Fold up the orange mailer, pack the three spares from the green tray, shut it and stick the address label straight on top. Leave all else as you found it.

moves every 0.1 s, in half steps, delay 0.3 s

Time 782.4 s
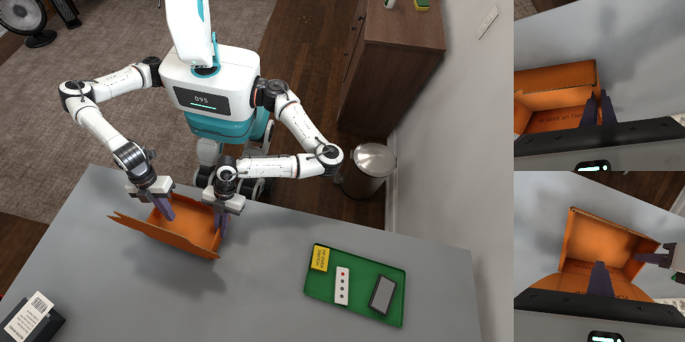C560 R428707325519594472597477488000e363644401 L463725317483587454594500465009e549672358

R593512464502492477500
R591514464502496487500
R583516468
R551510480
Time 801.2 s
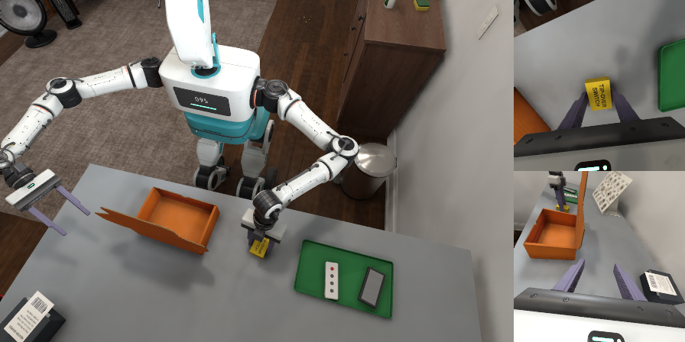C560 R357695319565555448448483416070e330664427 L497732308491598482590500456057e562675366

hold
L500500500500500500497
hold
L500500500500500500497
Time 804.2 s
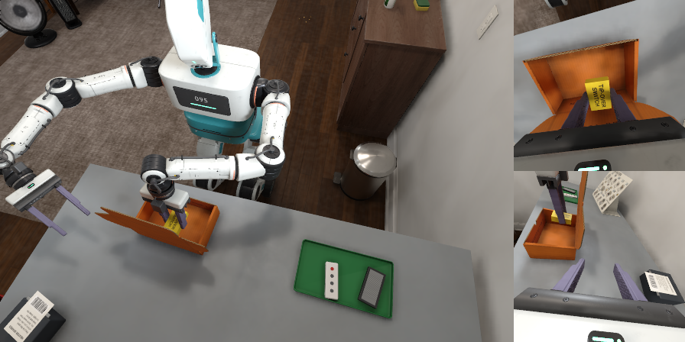C560 R357695319565555448448483416070e330663427 L426710324494598481594499466049e502661351

L480500504e485498507
hold
hold
L498534498
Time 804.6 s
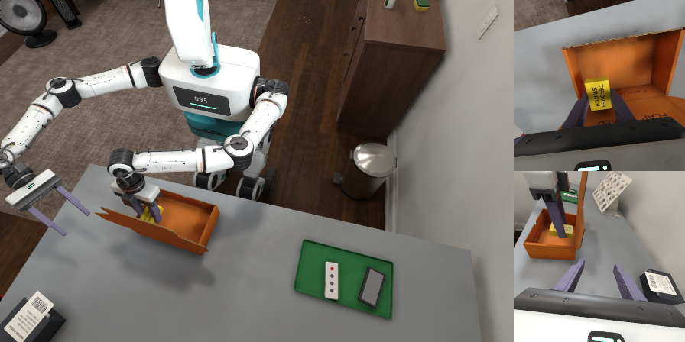C560 R357695319565555448448483416070e330663427 L406710328494598481595499468049e482659357

L498570498500498500500
L500586498
L498578498
L500560500
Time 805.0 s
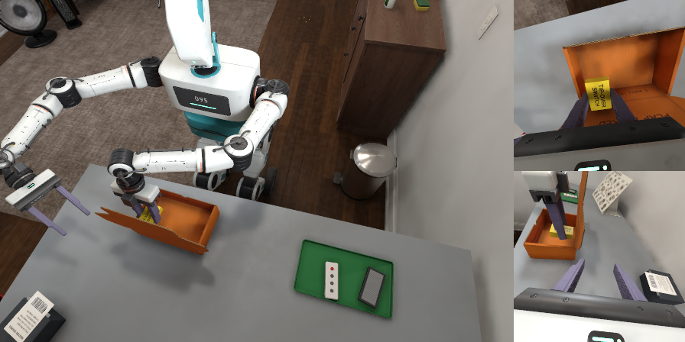C560 R357695319565555448448483416070e330663427 L406712328493598480595500468049e483660357

L500540500500500500508
L500520500
L500506500
hold
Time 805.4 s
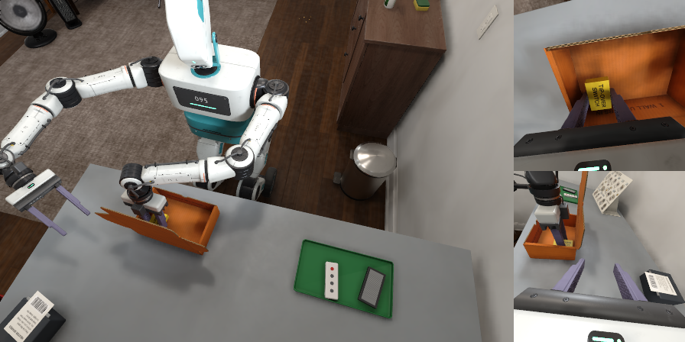C560 R357695319565555448448483416070e330663427 L406729328494598480595500469049e484669355

L500500500
hold
hold
hold
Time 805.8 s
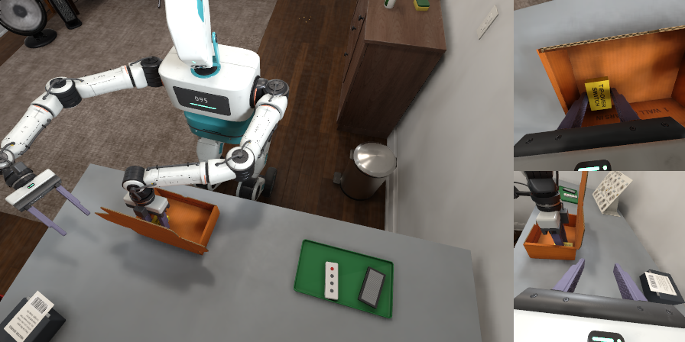C560 R357695319565555448448483416070e330663427 L406731328494598480595500469057e484671355

hold
L500480500
L500458500e498474502
L500428500e501456506
L506412499
L531418490
L559438480
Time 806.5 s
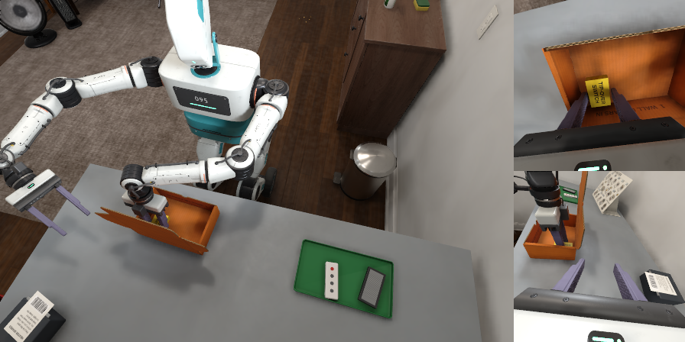C560 R357695319565555448448483416070e330663427 L406727328494598480595500469057e484668355

L582468472500498500500
L594492470500496500500
L597502467500496500500e594502482
L597502467500496500500
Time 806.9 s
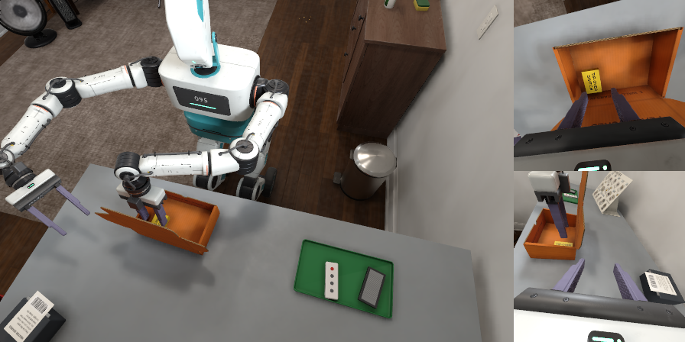C560 R357695319565555448448483416070e330663427 L413710326494598480595500469057e489660355

L598502469
L598502469500498498500
L597502467498496498500
L597502467498496500500
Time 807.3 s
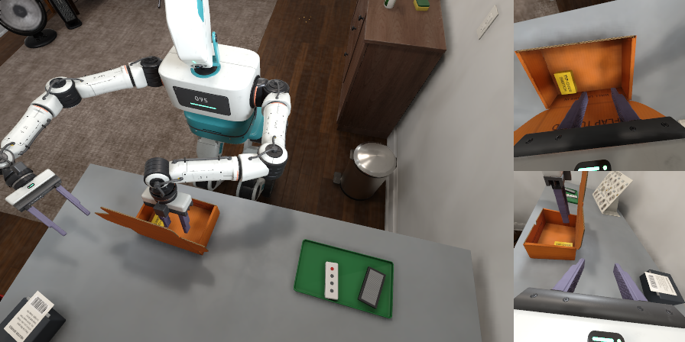C560 R357695319565555448448483416070e330663427 L433709319493598479596500472057e509660350

L597502467500496500500e576502514
L597500467
L596500469500496498500
L598502469
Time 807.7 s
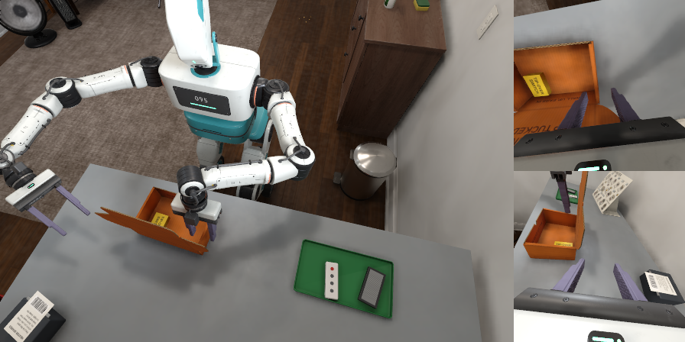C560 R357695319565555448448483416070e330663427 L455710312494597478596500474057e528663351

L597502467498496500500
L597502467
L598502469
L598502469500496498500e548498529
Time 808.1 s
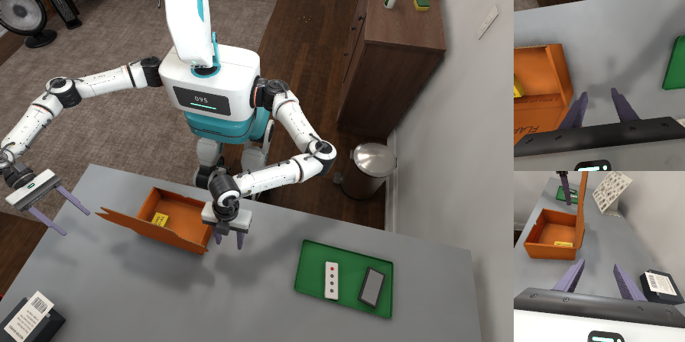C560 R357695319565555448448483416070e330663427 L476710305495597478597500476057e543665356

L595502467
L595500467498496500500
L598502469498496500500
L598502469498496498500
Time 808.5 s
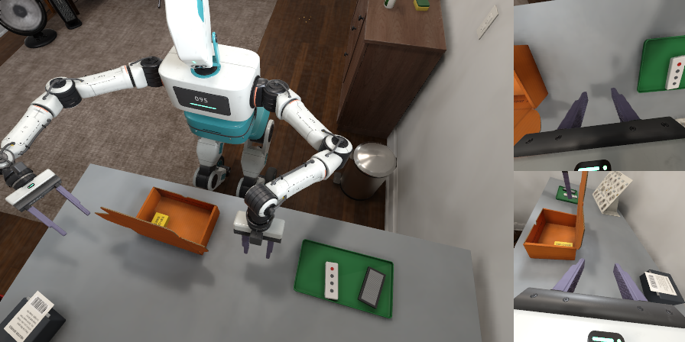C560 R357695319565555448448483416070e330663427 L498710298495597477598500478057e555666362

L595500467
L597500467498496500500
L600502468
L597502467498496498500
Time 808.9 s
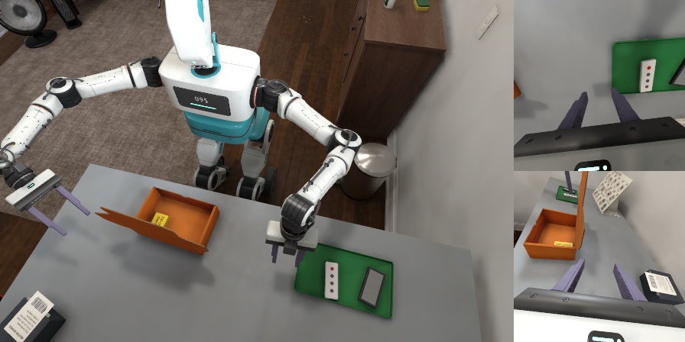C560 R357695319565555448448483416070e330663427 L519711291495597476598500481057e562668367

L595502467e503492504
L588502471
L556500483
L519500492
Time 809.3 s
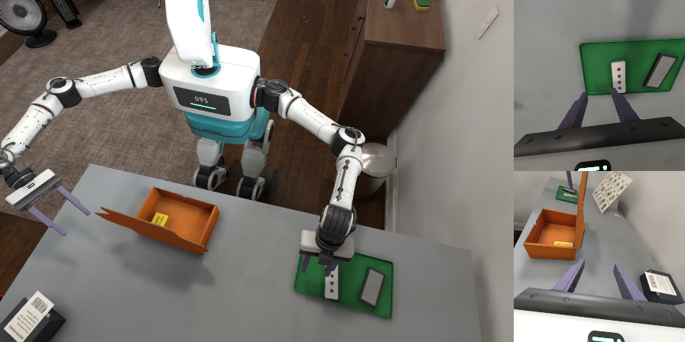C560 R357695319565555448448483416070e330663427 L541711284495597475599500483057e565668369

hold
hold
L500530498
L501560496500498500500
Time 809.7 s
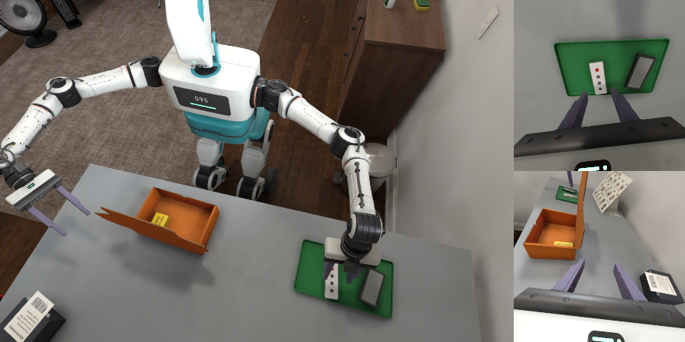C560 R357695319565555448448483416070e330663427 L553711280496597475599500483057e565667369

L502576498
L500572500
L500556500
L502540500
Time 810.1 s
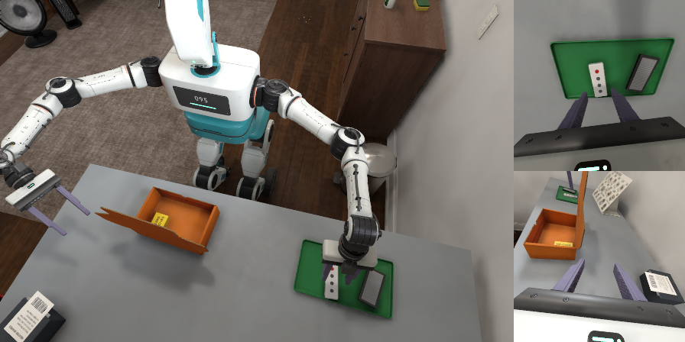C560 R357695319565555448448483416070e330663427 L553718279496597474599500484057e565670369

L500522500
hold
hold
L500498500500500500497
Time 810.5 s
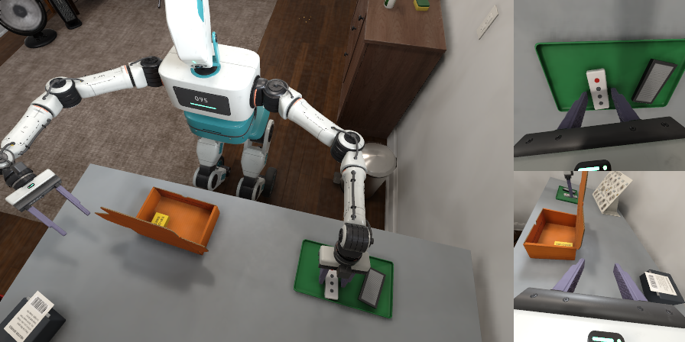C560 R357695319565555448448483416070e330663427 L553730279496597474599500484057e567674370

hold
hold
hold
L500500500500500500497
hold
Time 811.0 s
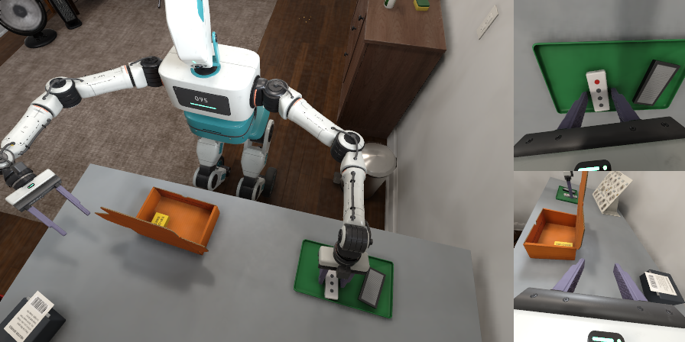C560 R357695319565555448448483416070e330663427 L553731279496597474599500484057e567675370

L500500500500500500497
hold
L500500500500500500497
hold
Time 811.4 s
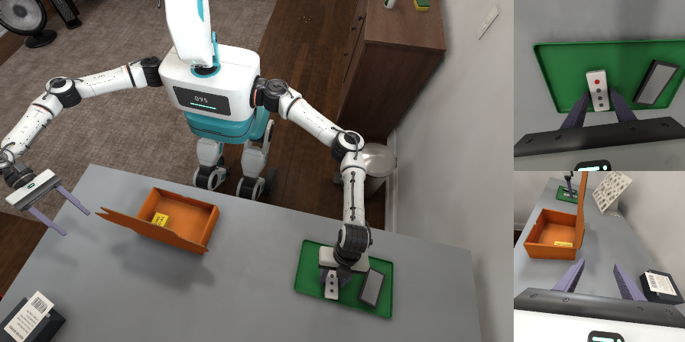C560 R357695319565555448448483416070e330663427 L553731279496597474599500484049e567674370

L500500500500500500497
hold
L500500500500500500497
hold
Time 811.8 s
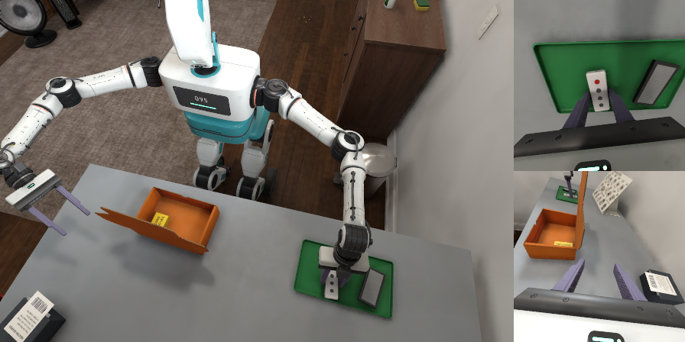C560 R357695319565555448448483416070e330663427 L553731279496597474599500484043e567674370

L500500500500500500497
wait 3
L500486500
L500466500
L500434500
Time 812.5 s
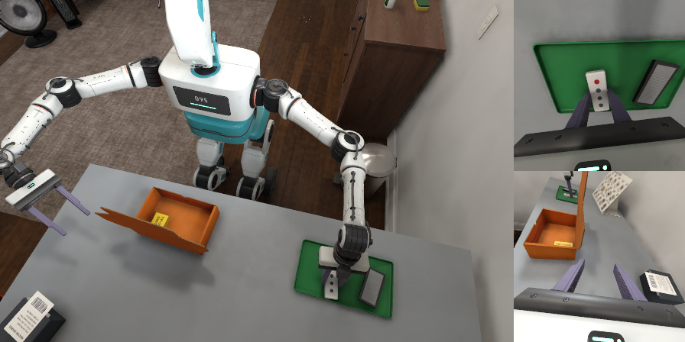C560 R357695319565555448448483416070e330663427 L553731279496597474599500484040e567674370

L496412503e491462494
L474414515e495464497
L450430528
L432460540500502500500
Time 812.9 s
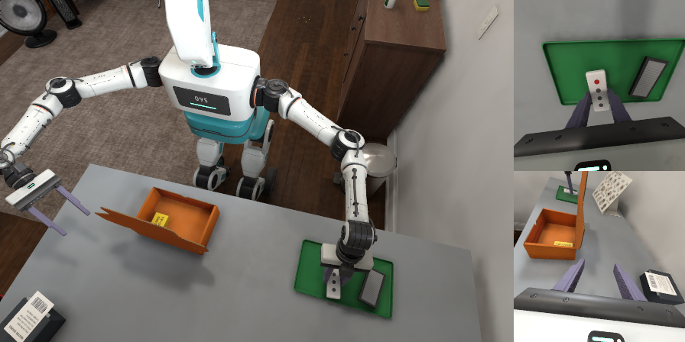C560 R357695319565555448448483416070e330663427 L553721279496597474599500484040e566672370

L420486548500504500500
L413500554502504500500
L410502552502504502500
L410502552502504502500
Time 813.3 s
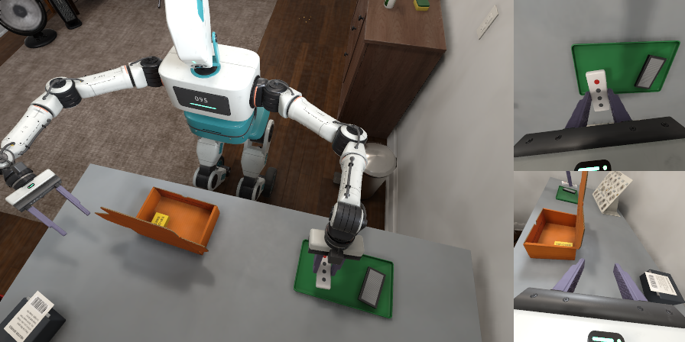C560 R357695319565555448448483416070e330663427 L542708286496596474599499483040e567667371

L412504552500504502500e495498495
L411502554500504502500e493494493
L411500554502504502500e485494487
L410500552502504502500e478496480
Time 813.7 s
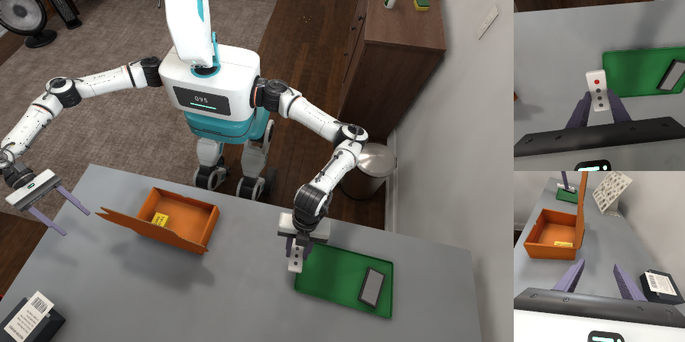C560 R357695319565555448448483416070e330663427 L522709297496597474598499481040e568668372

L412502550502504500500e473496477
L409502546500504500500e466488474
L406500541500504502500e457488470
L405500533502504502500
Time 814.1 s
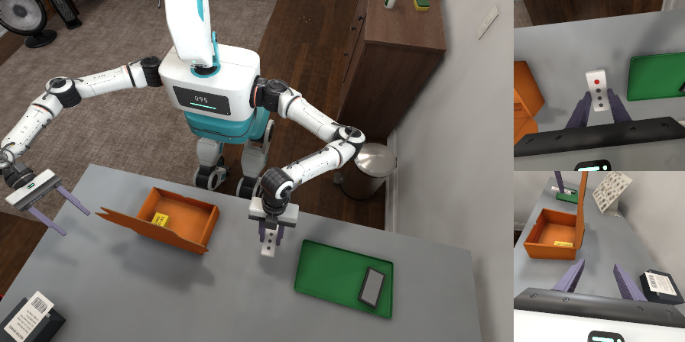C560 R357695319565555448448483416070e330663427 L503709309495597474598500478040e565667369

L401500525502504502500
L398500522500504500500
L400500519500504500500
L401502517500504502500
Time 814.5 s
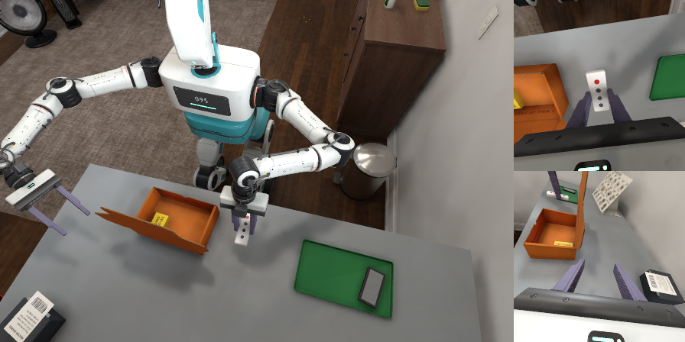C560 R357695319565555448448483416070e330664427 L482709317494597475597500475040e555665362

L399502517500504502500e422486476
L400500519500504500500
L400498519498504500500
L399500517498504502500
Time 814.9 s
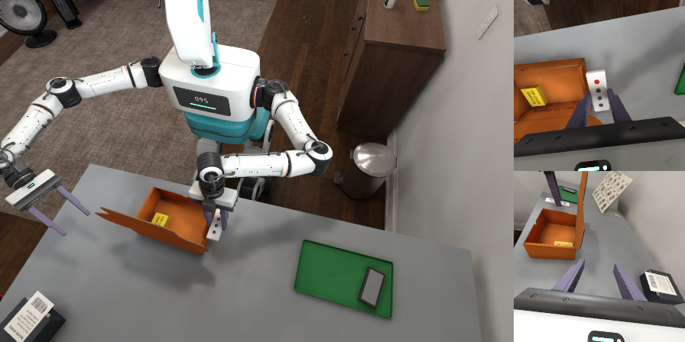C560 R357695319565555448448483416070e330663427 L460709321493597476596500473040e538663354

L399500517500504502500
L399500517
L408500518
L443500511498502502500
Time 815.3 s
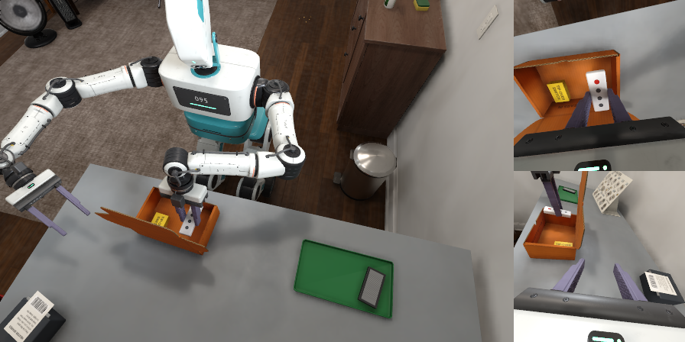C560 R357695319565555448448483416070e330663427 L438709325493597476595500470040e518661350

L480500504
Le504490501
hold
hold
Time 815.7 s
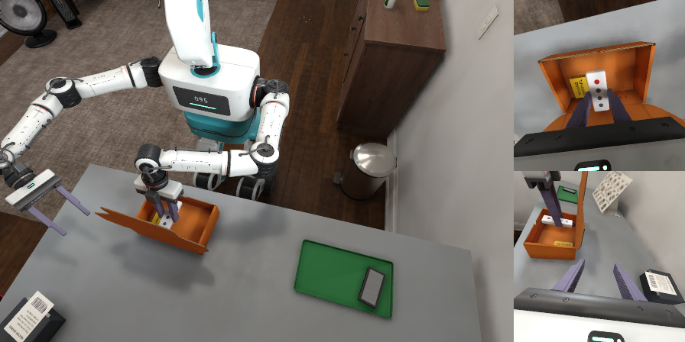C560 R357695319565555448448483416070e330663427 L422709328492597476595500469040e501660352

L502534498
L501570496
L504586497
L502580498500502500500
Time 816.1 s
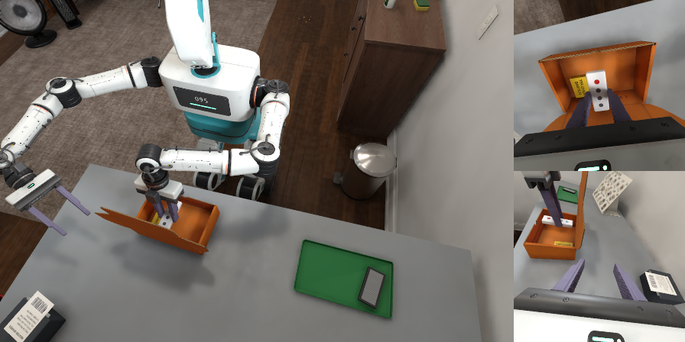C560 R357695319565555448448483416070e330664427 L422710328491597475595500469040e501659352

L500562500
L500540500500500500508
L500520500
hold
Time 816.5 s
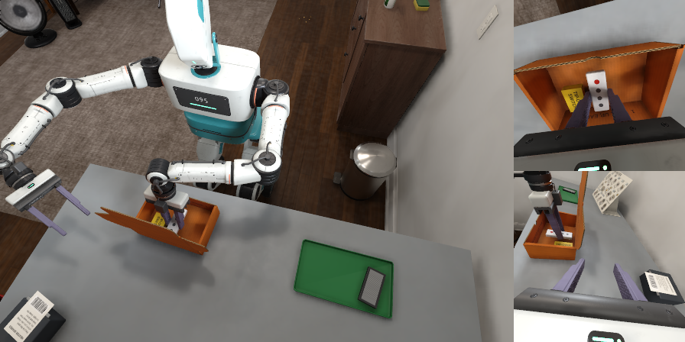C560 R357695319565555448448483416070e330663427 L423728327492597476595500468040e503668350

L500500500
hold
hold
hold
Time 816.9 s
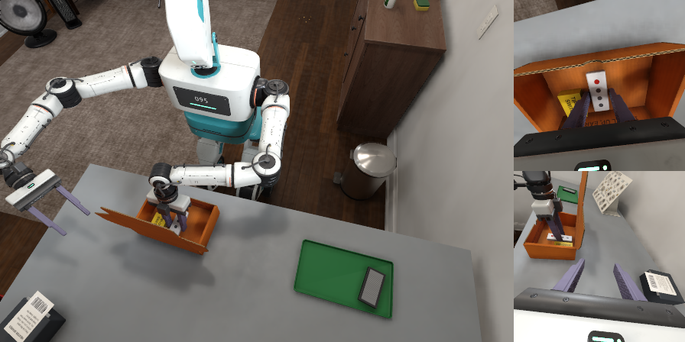C560 R357695319565555448448483416070e330663427 L423731327492597476595500468048e503671350

L500480500
L500456500
L502426500
L508410498e503450506
L533418490498500500500
L563440478498502500500
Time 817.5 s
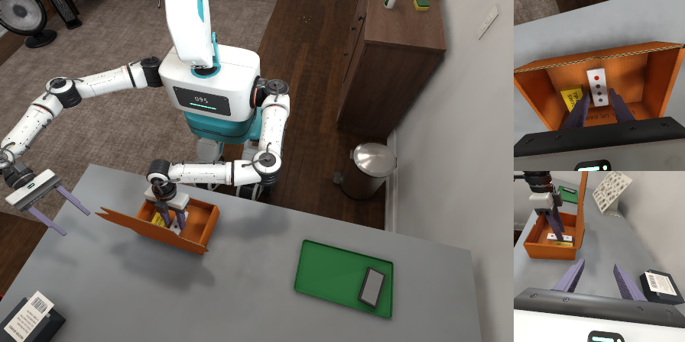C560 R357695319565555448448483416070e330664427 L423725327492597476595500468048e503669350

L586470469496502501500
L597492467494502501500
L600502468493504503500e605510508
L599502466493504503503e605508516
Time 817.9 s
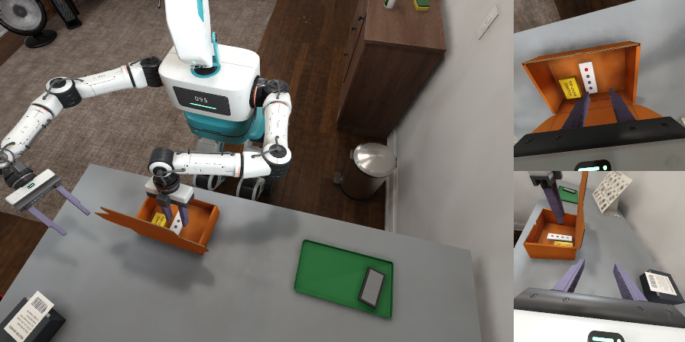C560 R357695319565555448448483416070e330663427 L432709324491596474595500467048e509660350

L599502466492504502500
L599502466494502501505
L599502466494502503500
L599500466493504503503
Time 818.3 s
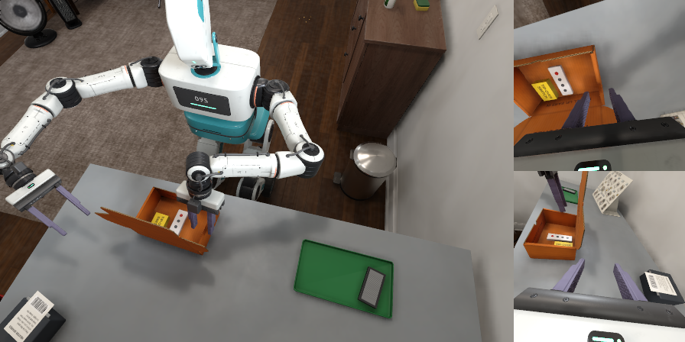C560 R357695319566555448448483416070e330663427 L454709317487594469594501465048e532662352

L599500466492504502500
L599502466492502502500
L599500466493502503500e569510552
L599500466493502503505e566506556
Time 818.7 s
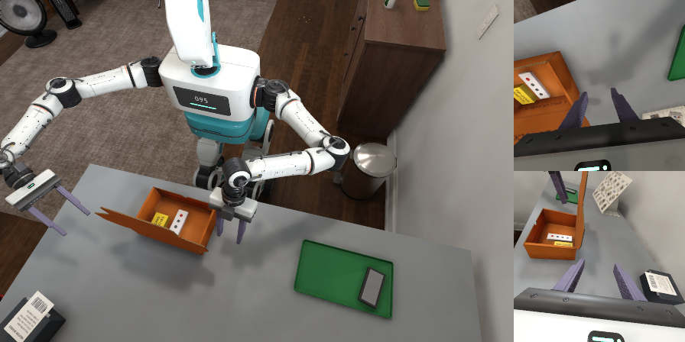C560 R357695319566555448448483416070e330663427 L476709310484592464593501462056e552666360

L599500466492504502500
L599502466494504501503
L599502466494502503500
L599500466493502503500
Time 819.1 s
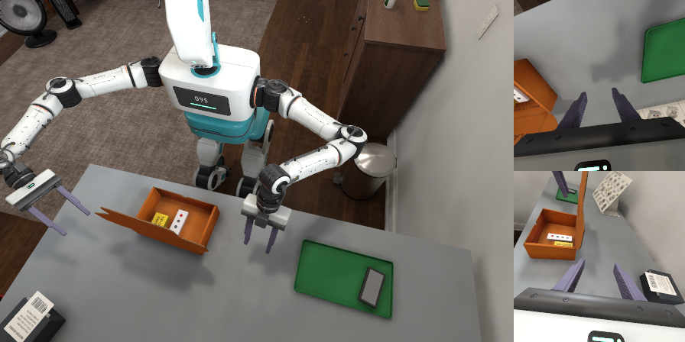C560 R357695319565555448448483416070e330663427 L498709302481589459592501460061e567669371

L599500466490502502500
L599500466492502502505
L597500467493504503500
L599502466493504503500
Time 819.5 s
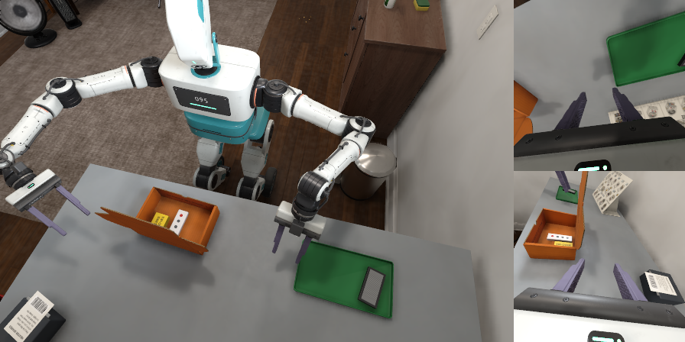C560 R357695319565555448448483416070e330664427 L520710295478587455591501458064e577672382

L601500466492502502500
L599500466492502502500
L599500466490502502500
L599500466492504502503
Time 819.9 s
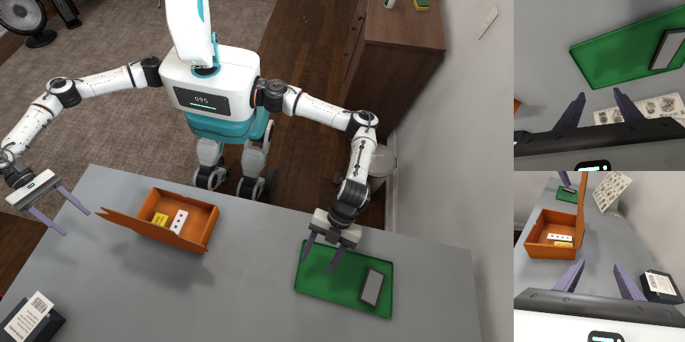C560 R357695319565555448448483416070e330664427 L542710288474584451589501455069e581673389

L597500467492504502500e489496486
L595502467492502502500e483492475
L592500470494500501500
L584500473
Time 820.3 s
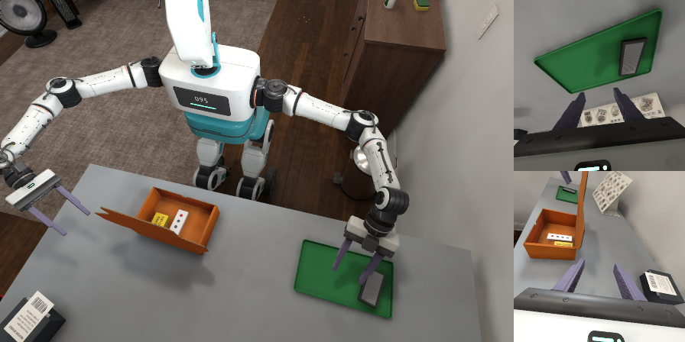C560 R357695319565555448448483416070e330664427 L563710281471580448588501452069e582673390

L561502480
L531502490
hold
hold
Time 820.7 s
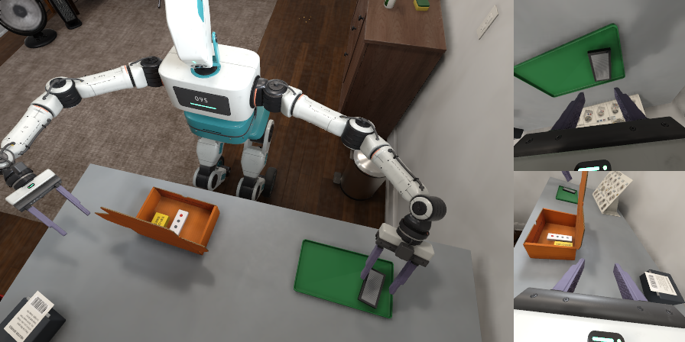C560 R357695319565555448448483416070e330663427 L582710275469578445587501452072e577672381

L500500498500500500500
hold
hold
hold
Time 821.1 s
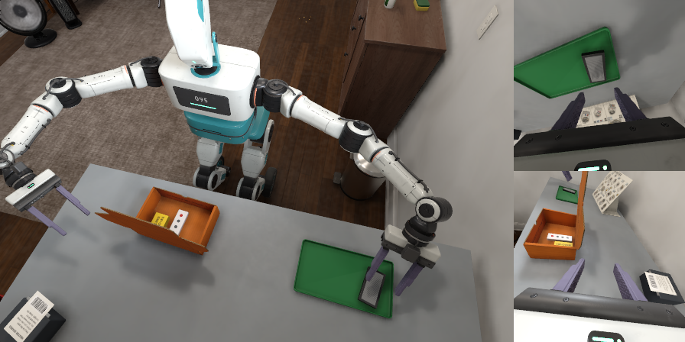C560 R357695319565555448448483416070e330663427 L584710274470578445588500452072e574671378

hold
hold
L500500502
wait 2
L500500500
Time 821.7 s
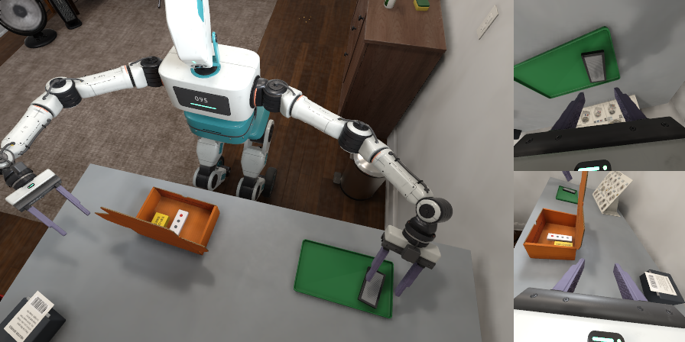C560 R357695319565555448448483416070e330663427 L584710274470578445588500452072e574671378

hold
L500502500
L498528500
L496556501
L498572502
L500572502
